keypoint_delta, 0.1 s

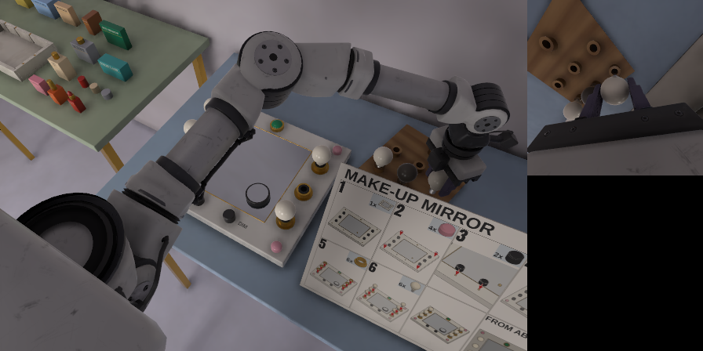R 336 686 424, 1 100 0, 27 0 -96, 43. Base. Camera 787, -5 83 55, 100 6 0

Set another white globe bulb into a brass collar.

R485458501483501488515500512 B500500500
